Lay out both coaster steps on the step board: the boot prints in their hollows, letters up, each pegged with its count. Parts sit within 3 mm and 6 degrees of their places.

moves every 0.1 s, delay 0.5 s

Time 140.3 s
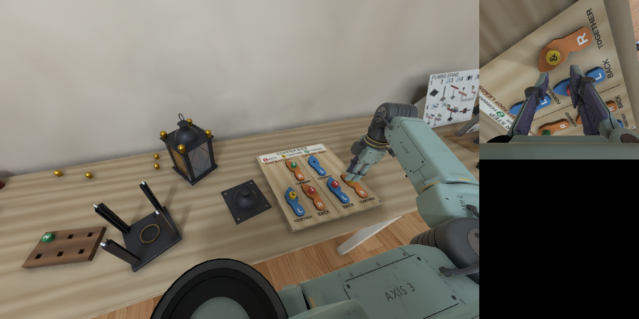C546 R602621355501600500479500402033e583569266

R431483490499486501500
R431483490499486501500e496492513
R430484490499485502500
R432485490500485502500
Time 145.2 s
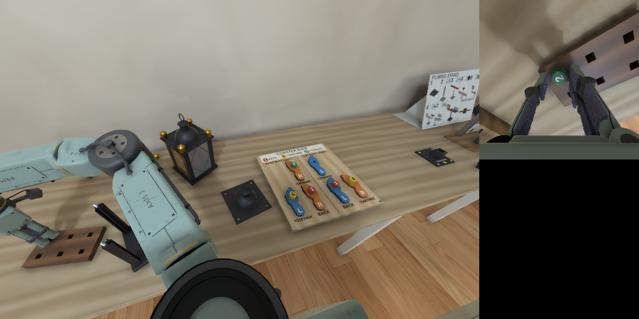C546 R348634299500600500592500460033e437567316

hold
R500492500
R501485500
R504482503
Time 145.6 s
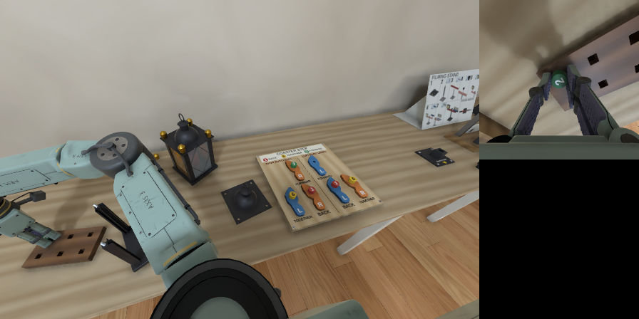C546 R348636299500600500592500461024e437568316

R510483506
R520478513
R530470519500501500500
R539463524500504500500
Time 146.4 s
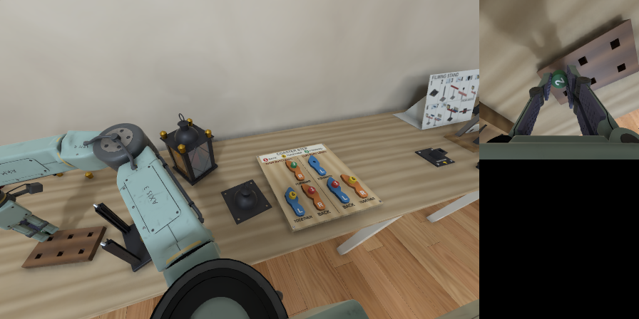C546 R354625303500600500592500460023e445560320

R553460527500511499500e550494512
R555463525500511499500e550493508
R557464524499512499500e553489503
R559469521499512499500
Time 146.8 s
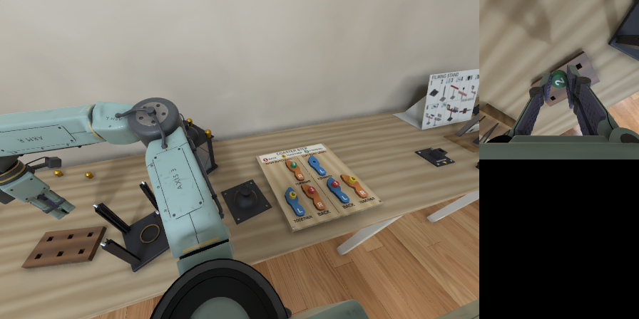C546 R373608314499600501588501452023e465550327

R563472519500512499500
R565480515500512499500
R567487513499513499500e562498489
R569496511499514499500e564504486
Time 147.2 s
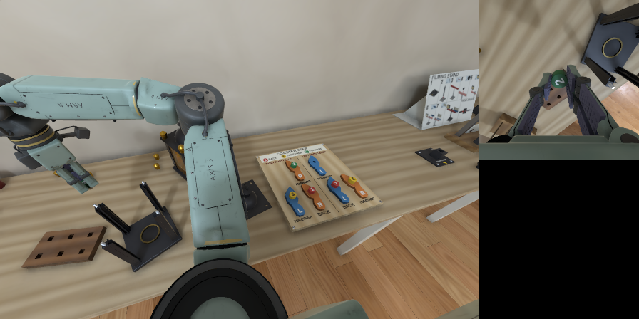C546 R395592325499600500579501439023e487546331

R570503510499514499500e563508482
R569509510499514499500
R568513511499513499500e560507471
R569516513500514499500
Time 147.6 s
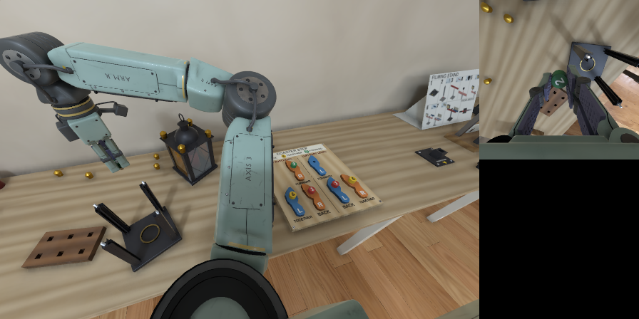C546 R421582332499600501568501426023e513542328

R568518514500514500500
R566519516500514500500
R566520518499514499500e542520467
R566520519500513499500e536521468
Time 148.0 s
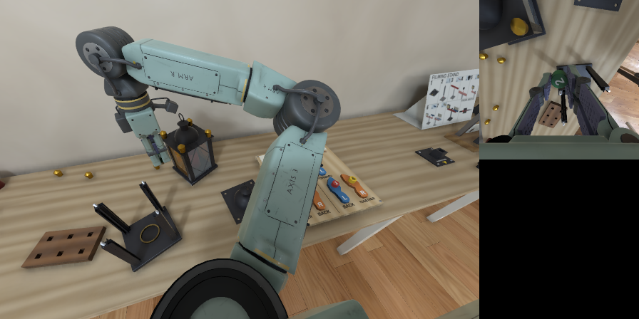C546 R450583337500600500552500414023e539545319

R565520520500513499500e531514466
R565520522500513499500e526510467
R563519523500513499500
R563520524501513500500
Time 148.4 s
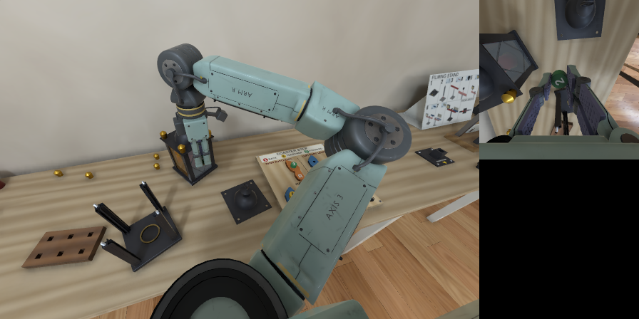C546 R478591343499600500534501406023e560552304

R564520524501512500500
R564520525501512499500
R563519526500511499500
R562519526500511499500
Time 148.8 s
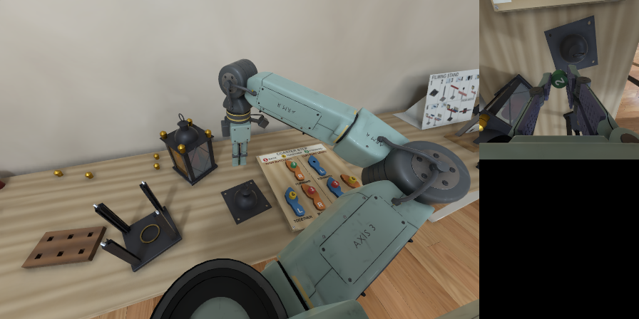C546 R505600352500600499516500401023e571558291

R562520526501511499500e503514500
R563520527501510499500
R562519527501509499500
R559519526501507499500
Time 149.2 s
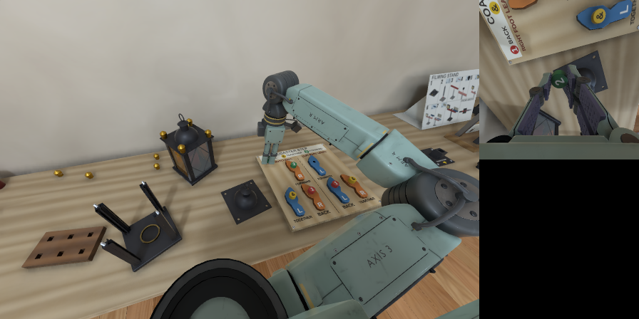C546 R531608362499600500498500400023e576563285

R556518526501506499500
R546515522
R538512519
R526508514
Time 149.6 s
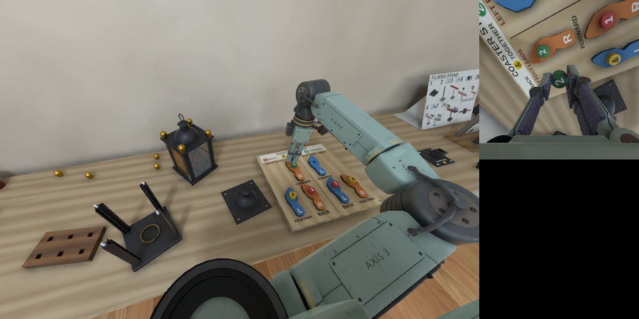C546 R557616372499600499483499401023e577569286

R516505510
R507502506
hold
hold
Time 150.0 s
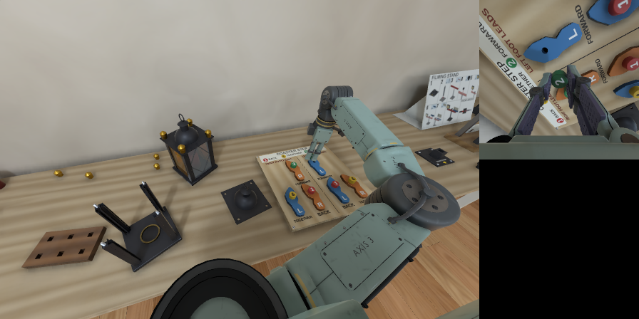C546 R579623382499600499476499403023e573572293

hold
R499506500
R499512499500499500500
R500515499
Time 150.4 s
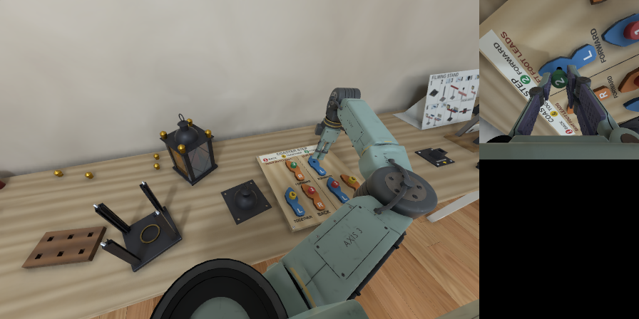C546 R586625385500600500476500403023e572573296

R500513500
R500511500
R500511500
R500513500
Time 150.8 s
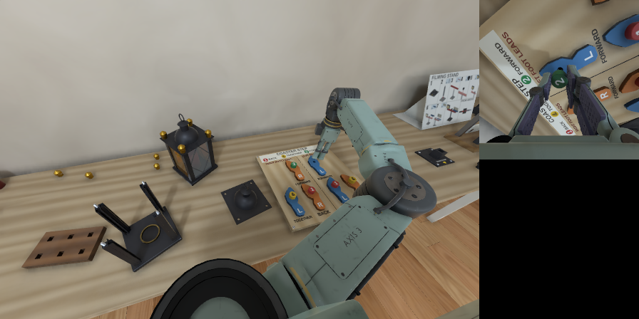C546 R585626385500600500477500403023e572574296

R500515500
R500513500
hold
hold
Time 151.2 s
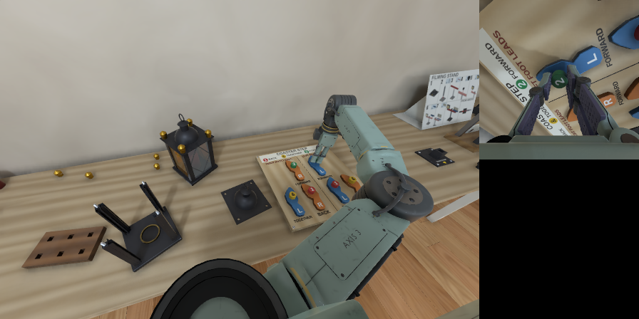C546 R585631385500600500477500403023e573576296

hold
R500504500
R500502500500500500510
R500501500
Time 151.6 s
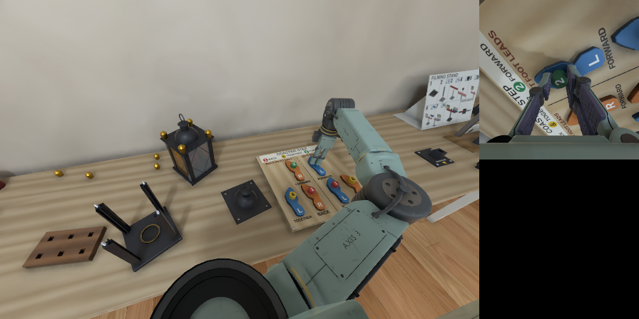C545 R585633385500600500477501403023e573577296

hold
hold
R500498500
R500490500
R500480500500500500540
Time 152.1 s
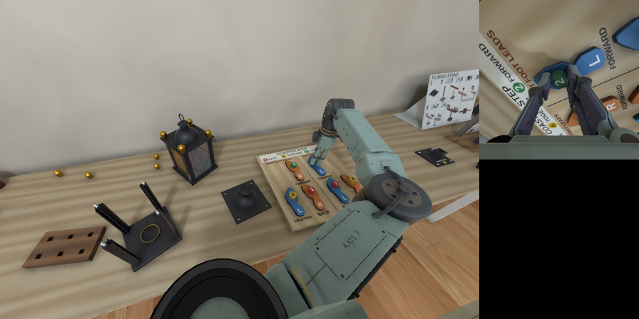C546 R585634385500600500477500403028e573577295

R498466499500500500540
R493456496499500500540
R485450488500500500540
R479451479500500500540
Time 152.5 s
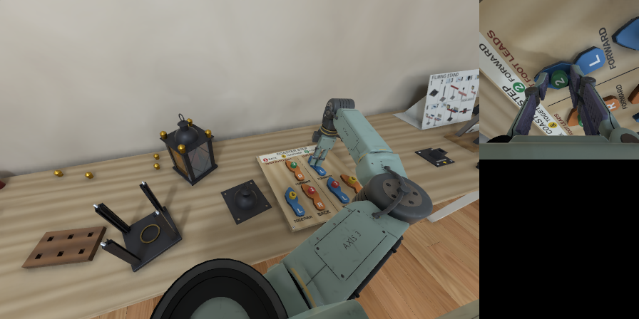C546 R585632385500600500477500403033e573576295

R476461467500500500540e512483471
R475476460499500501540
R478492461499500501539
R481501465e510489464
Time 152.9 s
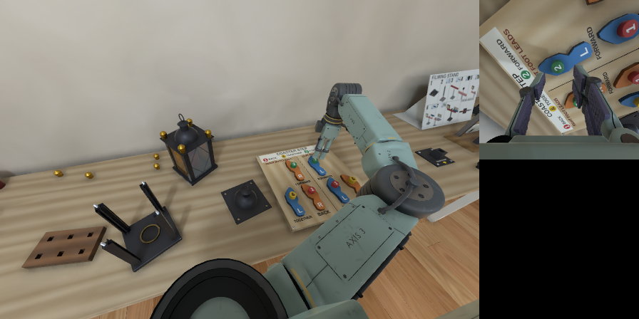C546 R583618384500600500477500403049e572570295

R486506475e505487474
R491506483e503493484
R495504492
hold
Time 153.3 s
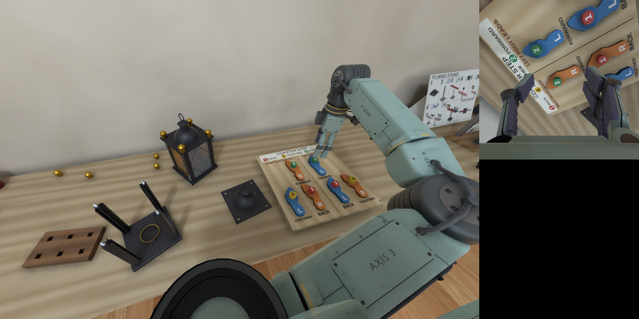C546 R573604368501600501477501403088e578562280

hold
hold
hold
hold
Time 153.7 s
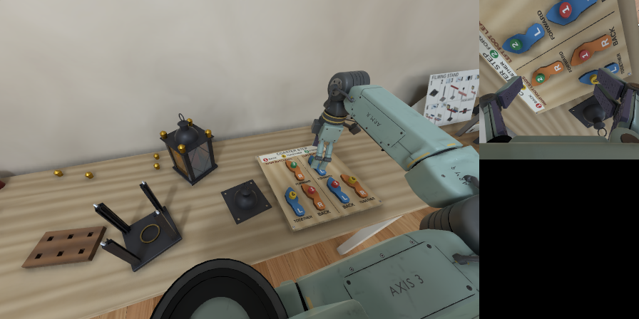C546 R568606360500600500477500403109e580559272

R501501500
hold
hold
hold
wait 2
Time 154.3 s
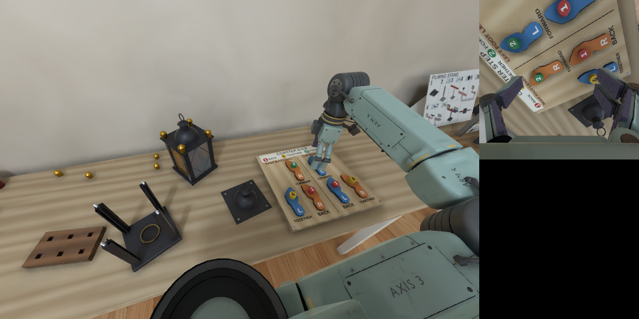C546 R568606360500600500477500403109e580559272

hold
hold
hold
hold
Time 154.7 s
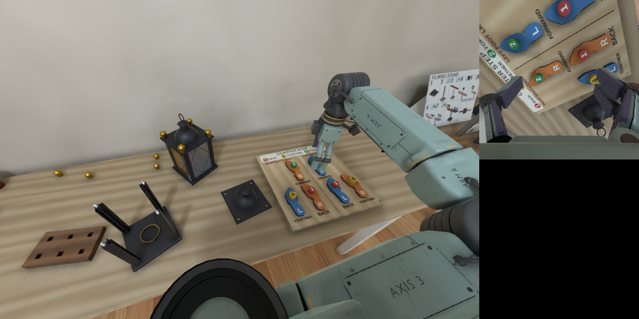C546 R569606360500600500477500403109e580559272

hold
hold
hold
hold
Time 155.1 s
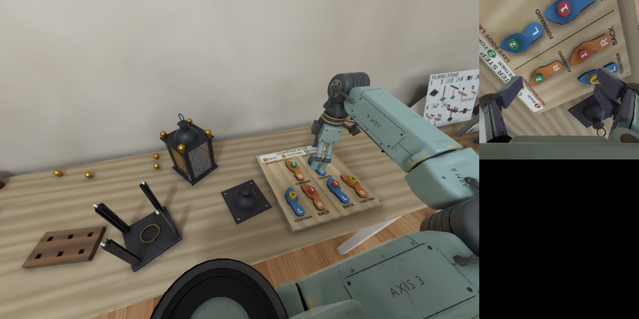C546 R569606360500600500477500403109e580559272

done
